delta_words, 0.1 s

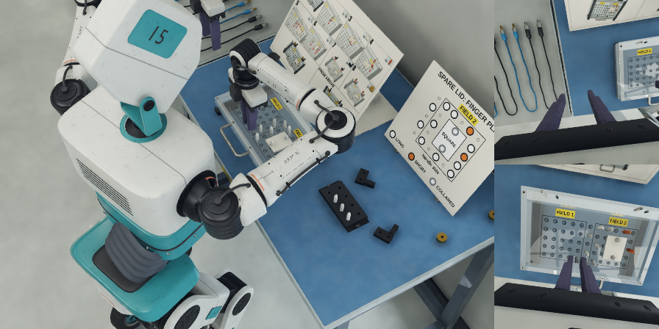R -44 1344 1090, 0 100 0, 46 0 -89, 18. L -151 1274 1347, 0 100 0, 46 0 -89, 56. Base. Camera 1402, -3 82 58, 100 4 0

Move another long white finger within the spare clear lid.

R right 0 tipaway 0 close 18 L right 0 B500500500
